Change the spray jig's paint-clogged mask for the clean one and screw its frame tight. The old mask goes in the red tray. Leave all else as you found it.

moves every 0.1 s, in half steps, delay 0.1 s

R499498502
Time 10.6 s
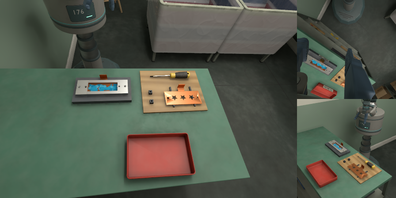C559 R469599420500600500588500548090e429460465

E510501
E534505
E567510
R497498501 E599515
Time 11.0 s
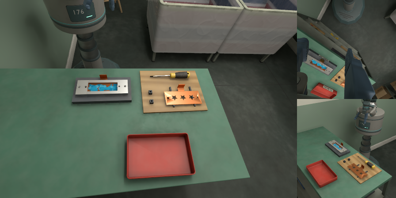C559 R469599420500600500588500548090e429460465

E620518
E626519
E614517
E586513
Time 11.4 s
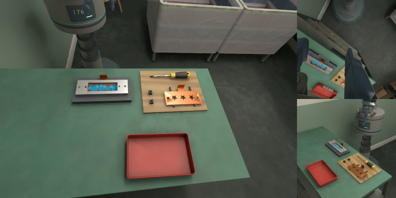C559 R469599420500600500588500548090e429460465

E550508
hold
hold
hold
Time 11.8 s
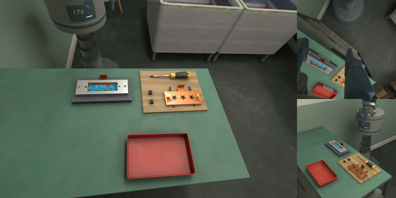C559 R469599420500600500588500548090e429460465

hold
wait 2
B501501500
B504505500
B510512500
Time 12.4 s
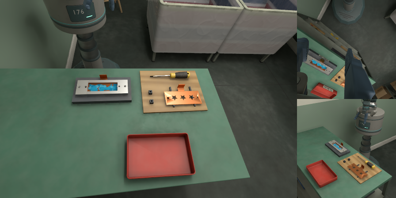C559 R469599420500600500588500548090e429460465

B517520500
B523527500
B528534500
B533540500
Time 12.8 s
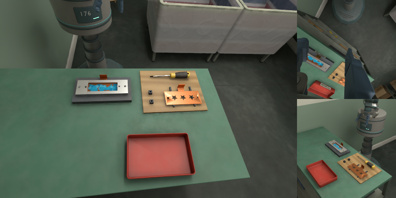C559 R481599417501600500588500548090e439461462

B537545500
B540548501
B542550501
B544552500
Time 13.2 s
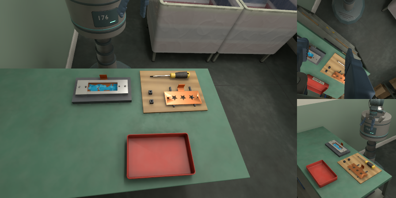C559 R507599412500600500588500548090e463461458

B544552500
B543551500
B541549500
B539546500
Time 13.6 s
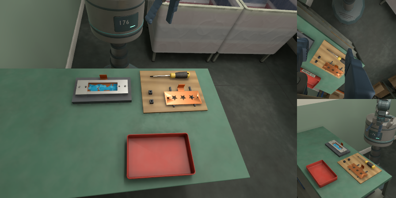C559 R536599407500600500588500548090e492460452

B535542501
B530536501
B525530500
B519523500
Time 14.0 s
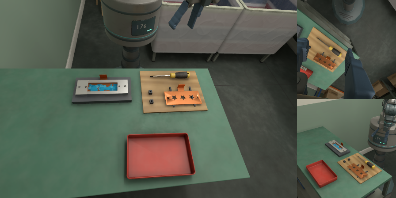C559 R558599402500600500588500548090e515460447

B513516500
B507508500
hold
hold
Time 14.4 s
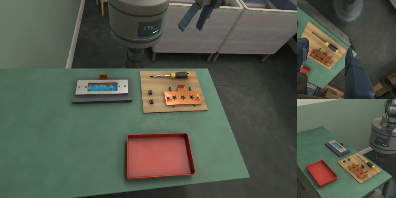C559 R566599401500600500588500548090e525460445

hold
hold
hold
hold
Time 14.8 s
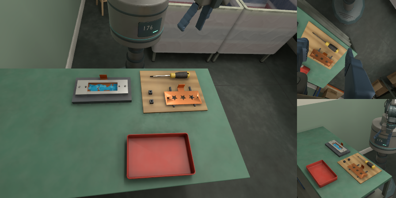C559 R565599401500600500588500548090e525460445

hold
R497502501
R499512502e501516498
R499528502e500532500
R499540502e501544498
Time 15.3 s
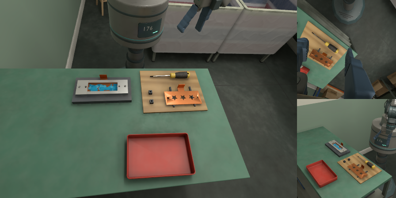C559 R565601401500600500588500548090e525462445

R497548501e507546492
R497548501e507544492
R499542502e505542496
R499536502e501540498
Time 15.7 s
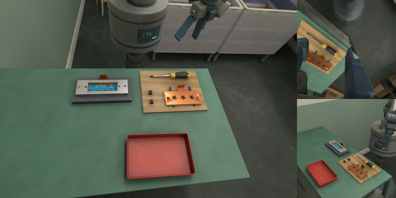C559 R565612401500600500588500548090e526471444

R499536502e500540500
R497538501e501542498
R497538501e501542498
R499536502e500540500
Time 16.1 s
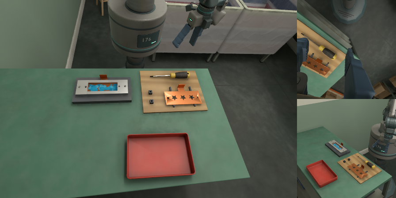C559 R565621401500600500588500548090e526480444

R499536502e500540500
R499532502e496540503
R497520501e494532506
hold
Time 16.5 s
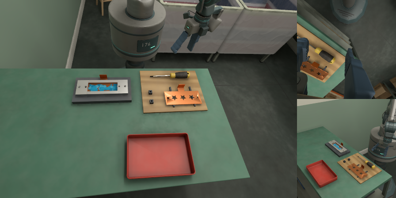C559 R565629401500600500588500548090e526489444

hold
hold
hold
hold
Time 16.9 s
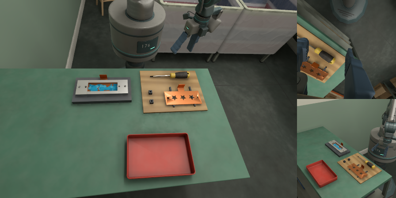C559 R565629401500600500588500548090e525490445

R496500498507494504500
R494500494514484508494
R492502491523474516500
R487500487529468522489
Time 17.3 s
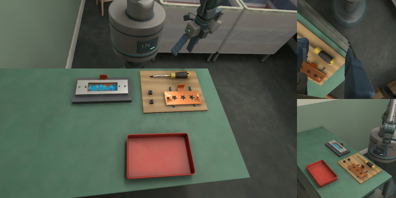C559 R564629400496600507584500555090e526491443

R487500484531464526500
R485500483532462528495
R484500482530462533500
R484500480527462535496
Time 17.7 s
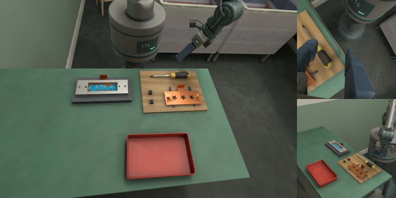C559 R562630396472593525566500576074e536499431

R484500480523462535500
R482498478521462537495
R482498478518462538500
R483498475515462539495
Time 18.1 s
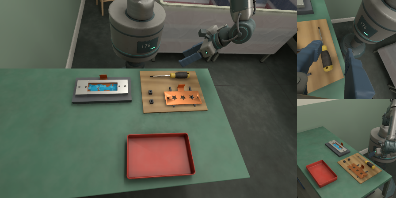C559 R558630391441576527541500591065e549511422

R485496474513462542500
R485496473510462543496
R485496473506460542500
R485496474503460542496
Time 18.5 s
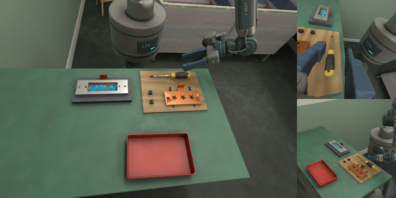C559 R556630385415551512514500599056e561524418

R486506475500466538500
R484516478499472530500
R482524487499484518500
R482526496499494506500
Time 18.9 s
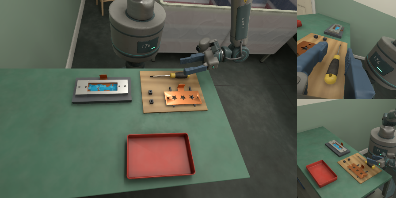C559 R553632380404528491491500600052e571535418

R488518499
hold
hold
hold
hold
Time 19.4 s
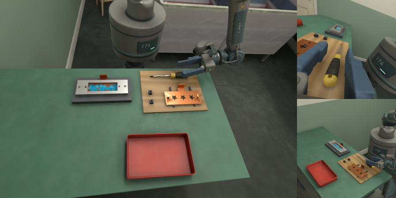C559 R551635380404527490490500599052e572538417

hold
R496496502
hold
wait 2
R500514498
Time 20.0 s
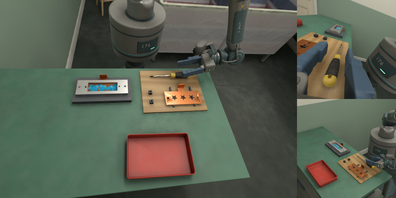C559 R551635380404527490490500599052e572538417

R505530495
R505540495
R500542498
R498534500
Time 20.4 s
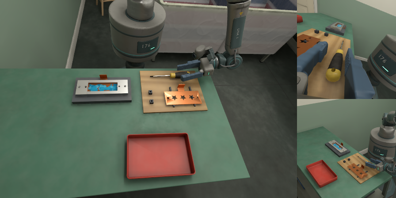C559 R552642379404527490490500599052e574543416

R498522500
R498510500
R498502498
hold
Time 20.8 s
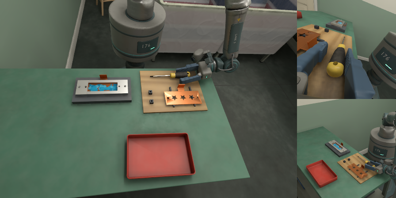C559 R552647378404527490490500599052e576548414

hold
R498498500500500500460
R498498500500500500460
R496498500500500500460
R496498502500500500460
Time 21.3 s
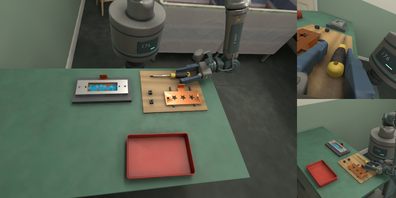C559 R552647378404527490490500599047e576548414

R498498502500500500468
hold
hold
hold
R498480502
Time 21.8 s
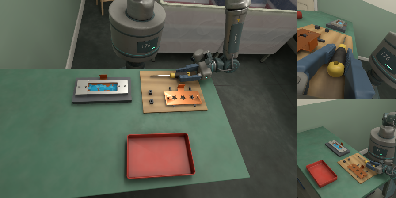C559 R552647378404526490490500599031e576548414

R496458500500502498500
R493430491499506490500
R486412478500514482500
R475418466499522470500
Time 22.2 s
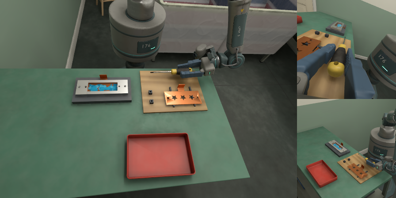C559 R552636377405531493493500600031e572540415

R464434454498528460500
R458442450496532456500
R453444453493532454500
R446446457488530455500
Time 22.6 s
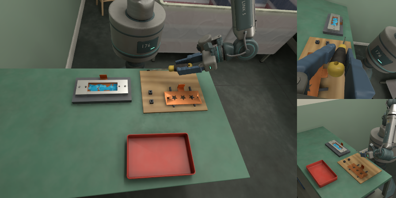C559 R544622367420558512515501599031e553522413

R442448462485530456500
R438452468485530456500
R434456473482532457500
R432460479478532459500
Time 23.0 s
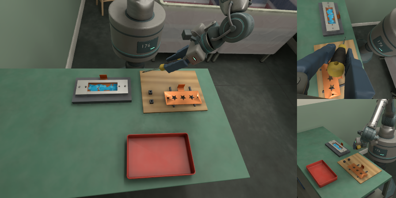C559 R531611358448583520538502593031e532507415

R430462486476532463500
R431466494474530464500
R433470499472530463500
R436476506468532466500
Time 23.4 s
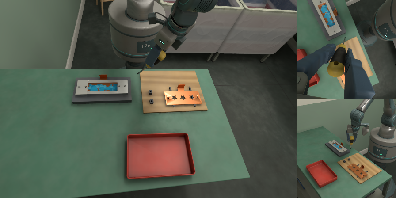C559 R516604355479597512559503580031e513495426

R438480512468534469500
R447484513469536475500
R456490511470544479500
R468496507476558488500
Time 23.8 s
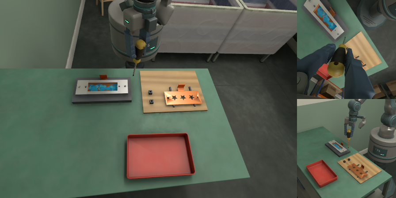C559 R503601357502600490580504560031e502488443

R479498503485570494500
R490498493492582498500
R495500485498592499500
R495500483498598500500
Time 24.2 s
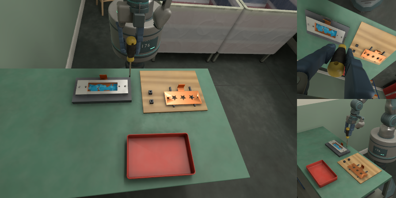C559 R499601356498598480600504508031e500486449

R492502482498602502500
R489500484498602502500
R485502485500604500500
R484502487498604501500
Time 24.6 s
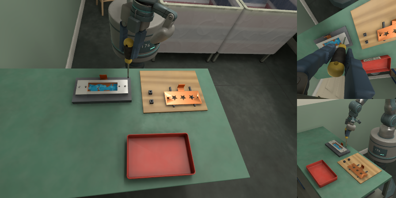C559 R497602352484598487578504437031e502488442

R482502487499602501500
R481500489499602502500
R480500491497604501500
R479502495498604502500
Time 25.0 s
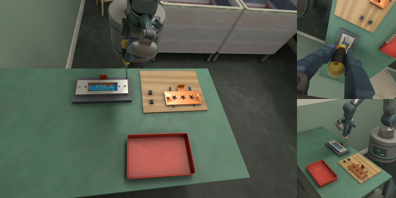C559 R493603348480598502511504401031e502492431

R478502498500602500500
R480500500500594500500
R484500502501584502500
R489500505499568503500
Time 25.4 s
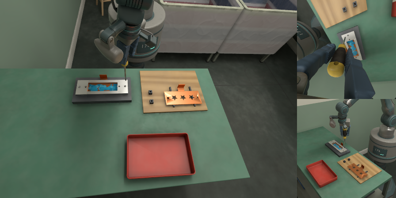C559 R488604347486598515441504419031e500496423

R491500505498552501500
R494506503500534500500
R498512503500516500500
R500510503500506500500
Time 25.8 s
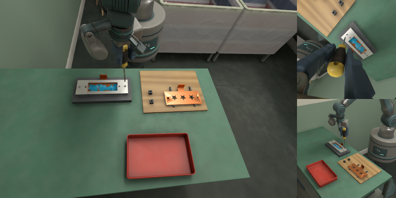C559 R486605348492598519417504444031e497498420

hold
hold
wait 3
R504496505
hold
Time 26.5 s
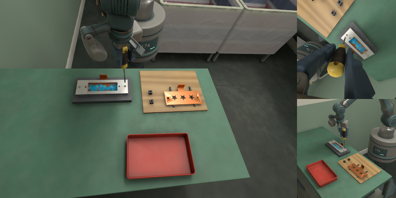C559 R486606348492598519416504445031e497498419

hold
hold
R500498500
R502500497499500502500
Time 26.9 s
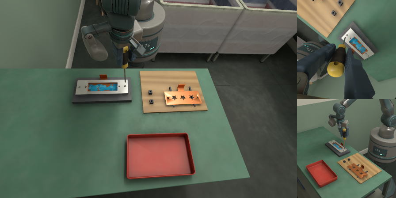C559 R486606348492598519416504445031e497498420

R504504493
R506504494498500503500
R502506497
R502506501499500502500
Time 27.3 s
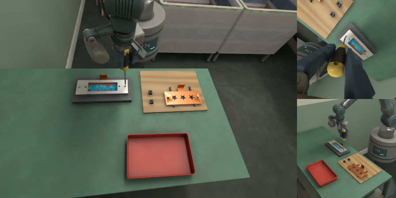C559 R487608346490598518416502445031e498499418

R502508501
R502508501
R501508503
R501496503
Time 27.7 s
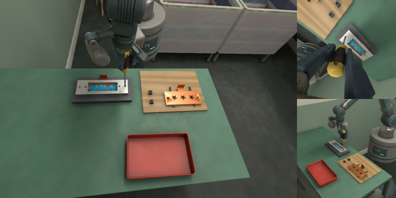C559 R487610346490598518416501445031e498500417

hold
hold
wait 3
R510500499500452500500
R517504497498402499500
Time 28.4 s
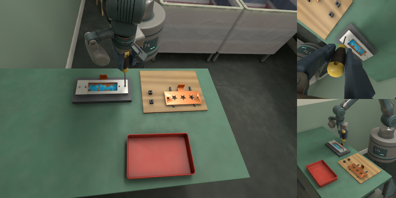C559 R487610346489598517419502442031e498500417

R520504499498384499500
R517504503500384497500
R515504504503384497500
R514504507502384498500
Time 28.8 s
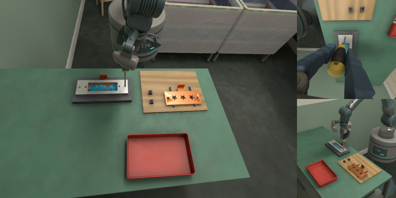C559 R491610345479598503492501400031e502496423

R514502510500382498500
R511502513500384498500
R509502513502388496500
R506502515501392498500
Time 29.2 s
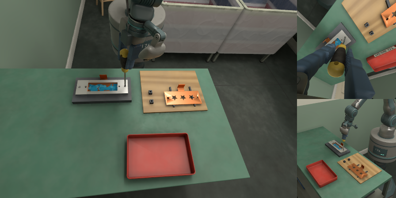C559 R494610347484598487571502430031e502492432

R503502516500398497500
R500502513501404497500
R498502513500408500500
R497502512500408500500
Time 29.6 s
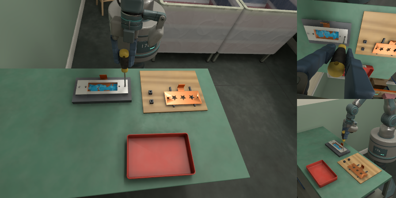C559 R494610350498598480600501498031e499490438

R495502514500406498500
R493502513500404498500
R491502511500402500500
R489502509500396500500
